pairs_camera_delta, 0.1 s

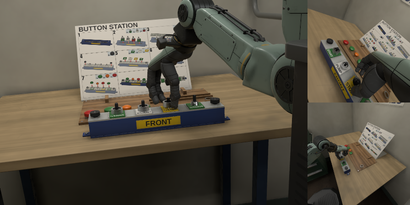R 32 -9 928, 8 95 29, -55 -20 81, 47, tips 17 20 149, 31 86 150, 8 85 150, -13 48 79. Base. Camera 331, -7 -95 -29

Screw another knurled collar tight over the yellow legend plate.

position x=-14 y=+1 z=+0 rotation rx=+0.2 ry=+0.0 rz=+0.2 grip=-14 thumb thumb_x=+3 thumb_y=+11 thumb_z=-1 index index_x=+0 index_y=+0 index_z=+0 middle middle_x=+0 middle_y=+0 middle_z=+0 ring ring_x=+0 ring_y=+0 ring_z=+0 | base forward=+0 left=+0 turn_left=+0.0
